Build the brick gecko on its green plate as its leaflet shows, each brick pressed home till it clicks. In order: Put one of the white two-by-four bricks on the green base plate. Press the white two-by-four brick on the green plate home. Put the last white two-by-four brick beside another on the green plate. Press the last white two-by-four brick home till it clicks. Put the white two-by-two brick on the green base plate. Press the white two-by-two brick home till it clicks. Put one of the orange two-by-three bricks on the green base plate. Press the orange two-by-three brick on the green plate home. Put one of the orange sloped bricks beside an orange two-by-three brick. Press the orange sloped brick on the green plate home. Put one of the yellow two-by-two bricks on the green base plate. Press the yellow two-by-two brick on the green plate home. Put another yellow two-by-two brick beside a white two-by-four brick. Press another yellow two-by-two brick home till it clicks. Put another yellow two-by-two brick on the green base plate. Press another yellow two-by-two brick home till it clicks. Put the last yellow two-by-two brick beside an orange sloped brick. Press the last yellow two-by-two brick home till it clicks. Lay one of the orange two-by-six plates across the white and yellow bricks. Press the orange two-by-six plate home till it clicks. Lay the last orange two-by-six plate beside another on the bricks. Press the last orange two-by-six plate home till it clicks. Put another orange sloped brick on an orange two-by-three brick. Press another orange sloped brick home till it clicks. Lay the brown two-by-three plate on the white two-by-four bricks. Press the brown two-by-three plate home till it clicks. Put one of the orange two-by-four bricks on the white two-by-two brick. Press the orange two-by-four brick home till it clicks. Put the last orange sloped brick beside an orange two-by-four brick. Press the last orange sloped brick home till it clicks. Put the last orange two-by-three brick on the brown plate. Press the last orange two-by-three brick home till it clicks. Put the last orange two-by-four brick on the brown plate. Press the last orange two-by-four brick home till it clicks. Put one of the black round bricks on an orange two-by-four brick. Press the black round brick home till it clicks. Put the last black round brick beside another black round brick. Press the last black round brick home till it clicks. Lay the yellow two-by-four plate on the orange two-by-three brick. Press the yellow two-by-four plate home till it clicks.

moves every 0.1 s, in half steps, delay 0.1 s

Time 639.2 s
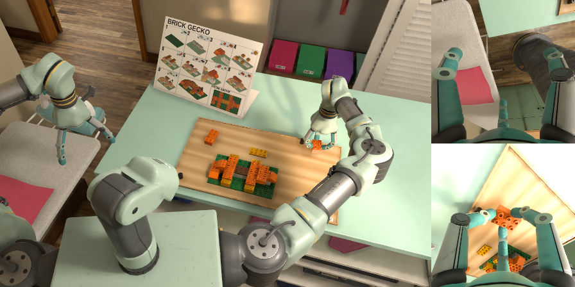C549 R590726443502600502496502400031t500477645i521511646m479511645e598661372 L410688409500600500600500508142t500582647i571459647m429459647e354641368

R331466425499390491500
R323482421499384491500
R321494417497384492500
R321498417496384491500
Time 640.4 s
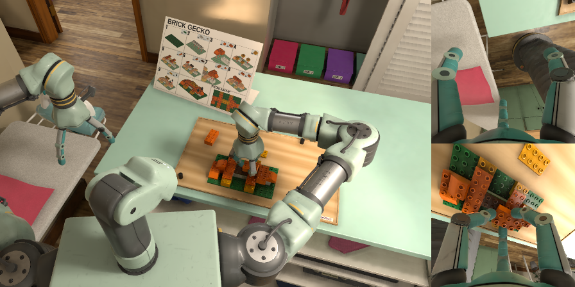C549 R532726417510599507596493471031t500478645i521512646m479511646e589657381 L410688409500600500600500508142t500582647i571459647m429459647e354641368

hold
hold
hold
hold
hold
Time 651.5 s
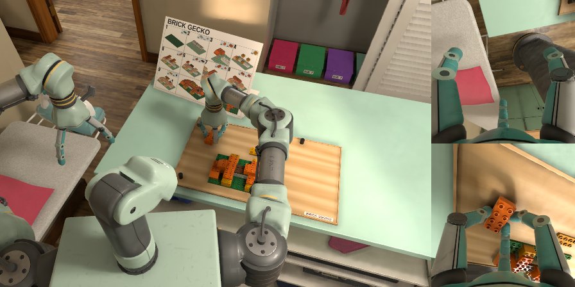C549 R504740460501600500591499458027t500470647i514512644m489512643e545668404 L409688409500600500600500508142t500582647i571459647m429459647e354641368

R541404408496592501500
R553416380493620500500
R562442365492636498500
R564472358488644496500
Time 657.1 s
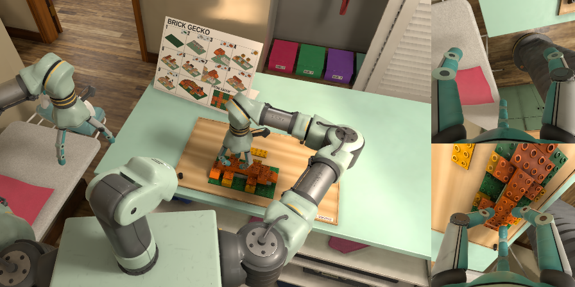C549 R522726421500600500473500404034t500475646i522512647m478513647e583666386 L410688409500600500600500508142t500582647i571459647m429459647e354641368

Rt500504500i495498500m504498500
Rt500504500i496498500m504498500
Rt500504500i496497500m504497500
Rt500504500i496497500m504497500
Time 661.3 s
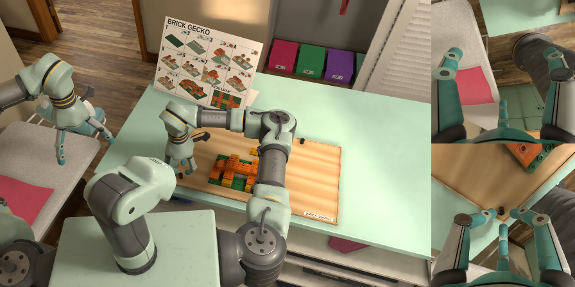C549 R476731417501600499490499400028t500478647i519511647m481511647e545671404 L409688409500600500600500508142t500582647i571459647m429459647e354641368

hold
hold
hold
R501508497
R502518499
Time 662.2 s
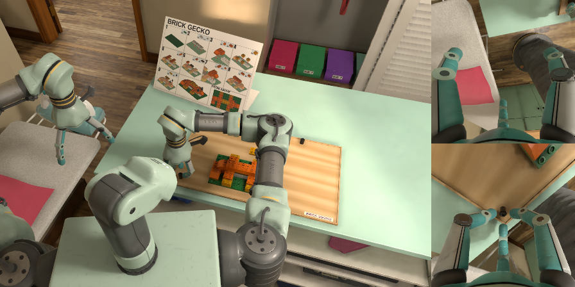C549 R475736417500600500491500400027t500479647i518511647m482511647e544674404 L409688409500600500600500508142t500582647i571459647m429459647e354641368

Rt500505500i495497500m505497500
Rt500505500i495497500m505497500
Rt500505500i495497500m505497500
Rt500501499i499499499m502499499
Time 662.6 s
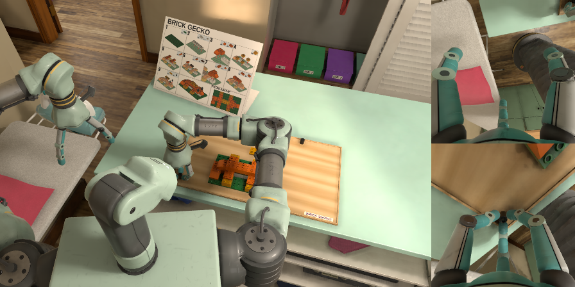C549 R475740417500600499491500400013t500485647i513507647m488507647e544676403 L409688409500600500600500508142t500582647i571459647m429459647e354641368

Rt500504498i495497497m505497497
Rt500507496i491495494m509495494
Rt500509495i488493493m512493493
hold
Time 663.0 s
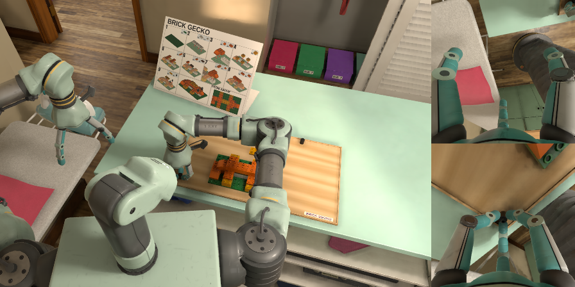C549 R476740417500600499491499400011t500486646i512507646m489506646e544676403 L409688409500600500600500508142t500582647i571459647m429459647e354641368

R509488499i489494494m511494494
R521470495502500499500
R553442492
R595414485504500499500
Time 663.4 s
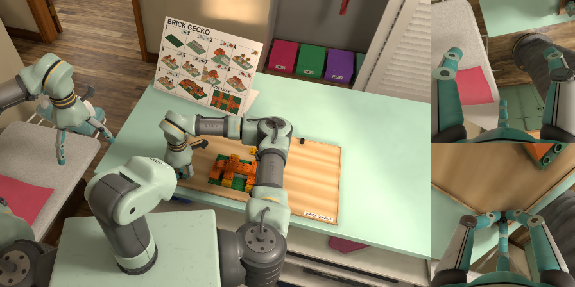C549 R477738417500600500491500400011t500487646i512507646m489507646e547674403 L409688409500600500600500508142t500582647i571459647m429459647e354641368

R636410478506502498500
R664430473506502498500
R679460470506502498500
R684482470506500498500
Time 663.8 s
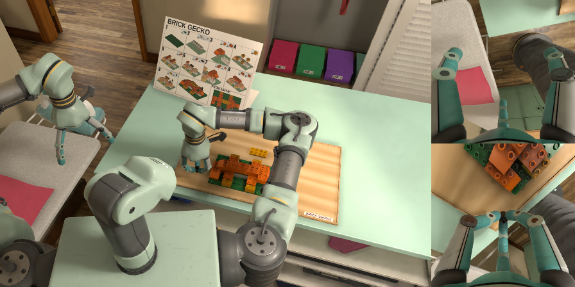C549 R497726414501600503490503401011t500487646i512507646m489507646e569665396 L409688409500600500600500508142t500582647i571459647m429459647e354641368

R684492470508500497500
R684496470508500497500
R675496471508500497500
R657496474
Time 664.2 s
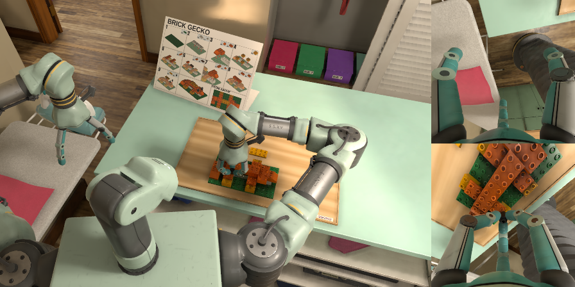C549 R522725411502600507490507401011t500487646i512507646m489507646e587664383 L410688409500600500600500508142t500582647i571459647m429459647e354641368

R622498479505500497500
R577498485
R540498491
hold
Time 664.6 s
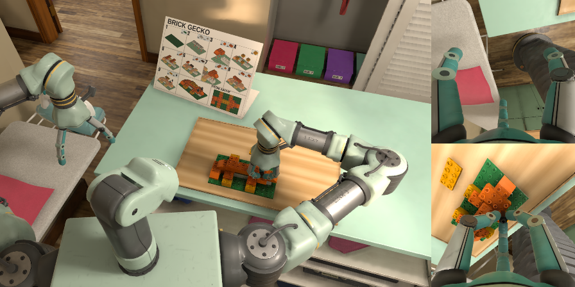C549 R544725408502600510490510401011t500487646i512507646m489507646e602663366 L410688408500600500600500508142t500582647i571459647m429459647e354641368

hold
R501498497
hold
hold
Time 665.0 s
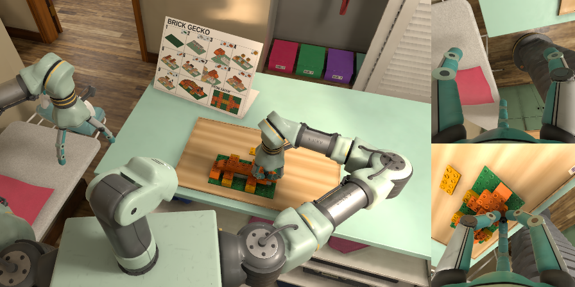C549 R546725408503599510490510401011t500487646i512507646m489507646e603663364 L410688409500600500600500508142t500582647i571459647m429459647e354641368

hold
hold
R496498498
hold
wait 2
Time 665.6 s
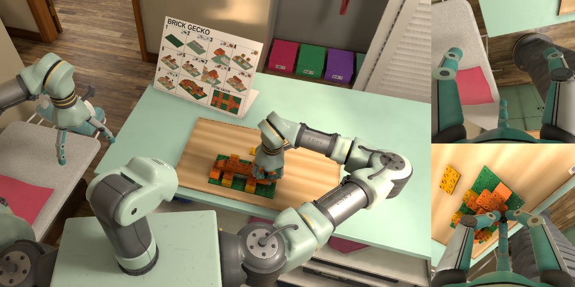C549 R545725408503599510490510401011t500487646i512507646m489507646e603663364 L410688409500600500600500508142t500582647i571459647m429459647e354641368

hold
R499506496512500499500
R501512494520500498500
R501516494520500498500
R501512494
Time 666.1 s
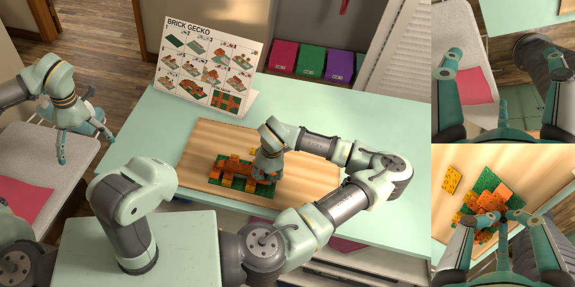C549 R546726408504599516490516402011t500487646i512507646m489507646e604664363 L410688409500600500600500508142t500582647i571459647m429459647e354641368

R499508496
R499506498
R499502503
R501500504t500507497m510493494
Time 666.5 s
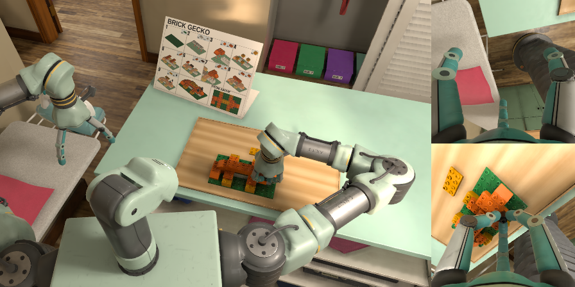C549 R546728407504598519490520402011t500487646i512507646m489507646e605665362 L410688409500600500600500508142t500582647i571459647m429459647e354641368

R503498505
hold
R500498500
R496498501498500501500
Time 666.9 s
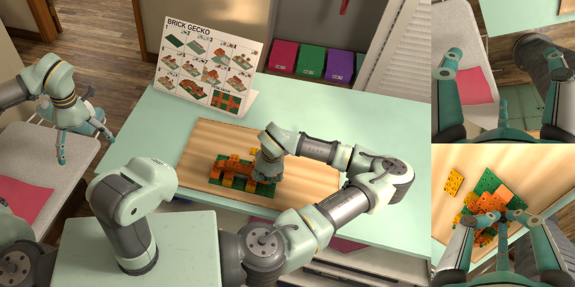C549 R546728408504598519490520402011t500486646i512506646m489506646e605665362 L410688409500600500600500508142t500582647i571459647m429459647e354641368

R495498503488500504500
R497498507476500507500
R500498510466500511500
R501500509464500511500
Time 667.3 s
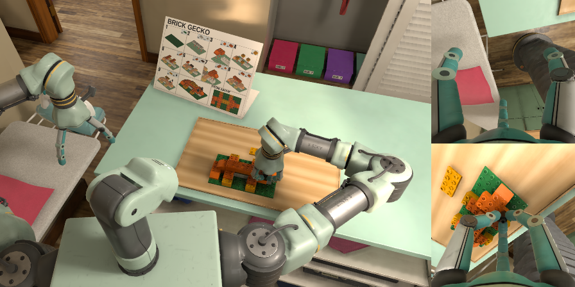C549 R546728409502599512490512401011t500486646i512506646m489506646e604665363 L410688409500600500600500508142t500582647i571459647m429459647e354641368

R501504504474500508500
R499506503
R499506498
hold
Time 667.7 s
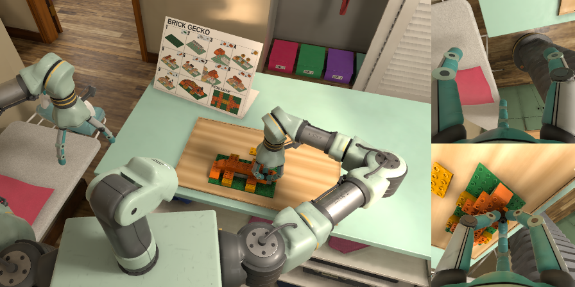C549 R546729410498600498489498401011t500486646i512506646m489506646e602665366 L410688409500600500600500508142t500582647i571459647m429459647e354641368

R498500497
R499496498t500506497i492496496m508495495
Rt500502499i497498499m503498499
Rt500499500i501500500m499500500
R498496497500500500500t500498500i502501500m498501500
Rt500497500i503502500m497502500
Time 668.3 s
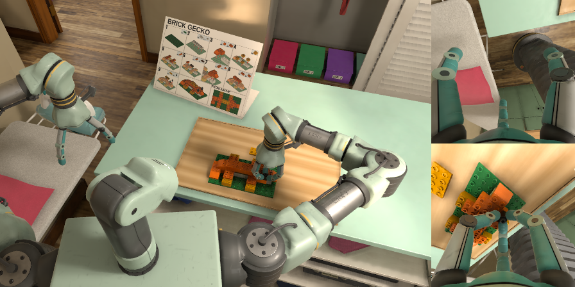C549 R546729410498600498489498401014t500485646i513507646m487507647e602665366 L410688409500600500600500508142t500582647i571459647m429459647e354641368

R501498497t500496500i503502500m497502500
hold
R501498497i502501500m497502500
Rt500499500i502501500
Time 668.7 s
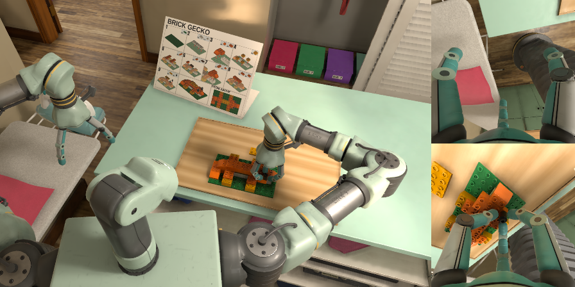C549 R546729410498600498489498401021t500481646i516509646m484509647e602665366 L410688409500600500600500508142t500582647i571459647m429459647e354641368

hold
R499496498i501501500
R499488498
R498480497
R498466494503500498500
R499460491504500495500t500504500i497498500m504498500
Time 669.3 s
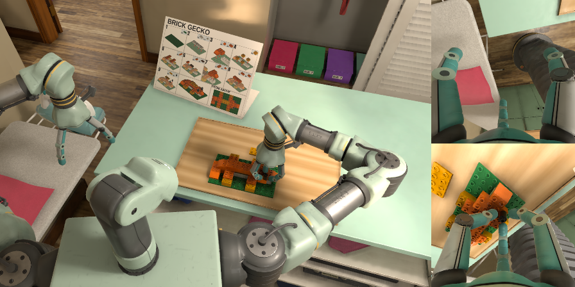C549 R546728410498600498489498401024t500480646i517510646m483510647e602665366 L410688409500600500600500508142t500582647i571459647m429459647e354641368

R500464493i496498500
Rt500505500i496498500m504498500
R499486496t500505500i496498500m505497500
Rt500504500i496498500
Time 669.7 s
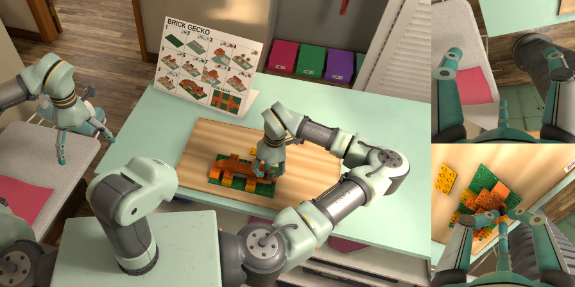C549 R546723409500600500489500401016t500484646i514508647m486508647e602662366 L410688409500600500600500508142t500582647i571459647m429459647e354641368

Rt500505500i496498500m505497500
Rt500505500i496498500m505497500
R499498498t500505500i496497500m505497500
Rt500505500i496497500m505497500
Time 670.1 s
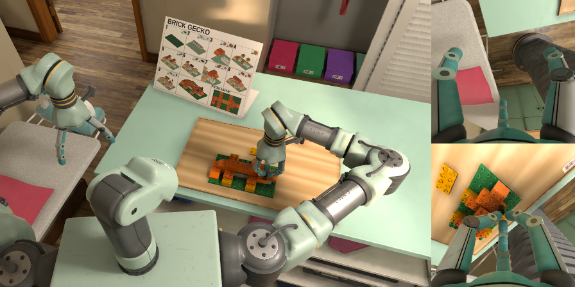C549 R546722409500600500489500401006t500490646i510506647m491505647e602662366 L410688409500600500600500508142t500582647i571459647m429459647e354641368

Rt500505500i495497500
R500504500t500504500i495497500
R499510503t500505498i494497497m507496496
R499514503t500505497
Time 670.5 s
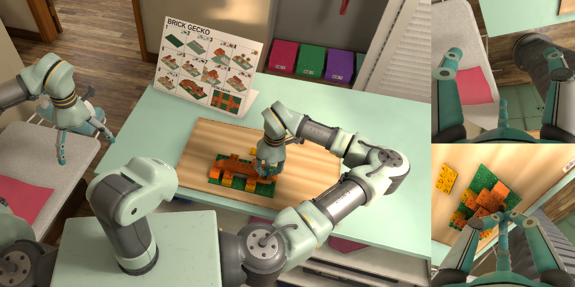C549 R546723409500600500489500401000t500493648i507504648m493504648e602662366 L410688409500600500600500508142t500582647i571459647m429459647e354641368

R499514503i495497497m506496497
R500512500t500506497i494496496m507495496
R499508498
Rt500509495i489493493m512492492
